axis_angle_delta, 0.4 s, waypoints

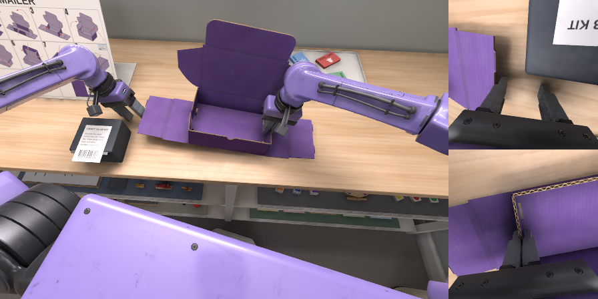R 491 -9 897, -3 19 -98, -18 97 19, 7. L 425 407 889, 3 -34 -94, -8 94 -34, 56. Base. Head 17 63. Camera 110 18 1460, 43 13 -89, 29 -96 0

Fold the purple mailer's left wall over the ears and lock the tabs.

right position: -0.2 0.6 0.0; rotation: -0.99 -0.17 0.00 8.9; gripper: 0.0
left position: 0.6 -1.9 3.0; rotation: 0.97 -0.24 -0.11 0.5
base: 0.0 0.0 0.0
